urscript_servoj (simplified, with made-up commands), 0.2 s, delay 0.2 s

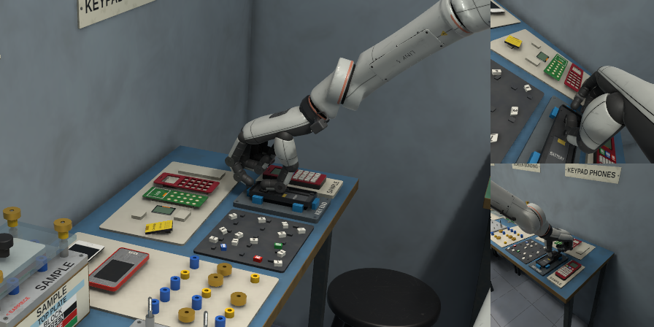R joints 16 15 115 54 20 -79, 671 -86 23, 11 2 -99, 99 10 11, 2, tips 25 50 152, 25 85 157, 9 62 106, -14 57 94, -30 55 85. Torso joints 425. Base. Camera 42 1292 705, 40 -83 -38, -89 -45 5
servoj([0.2714, 0.2582, 2.0020, 0.9426, 0.3508, -1.3724])
rq_move(251)
set_thumb([0.025, 0.050, 0.152])
set_index([0.025, 0.085, 0.157])
set_middle([0.009, 0.062, 0.106])
set_ring([-0.014, 0.057, 0.094])
set_little([-0.030, 0.055, 0.085])
set_torso([0.425])
set_base([0.000, 0.000, 0.0000])

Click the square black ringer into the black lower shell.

servoj([0.2722, 0.2600, 2.0040, 0.9556, 0.3501, -1.3865])
rq_move(247)
set_thumb([0.024, 0.047, 0.157])
set_index([0.025, 0.085, 0.156])
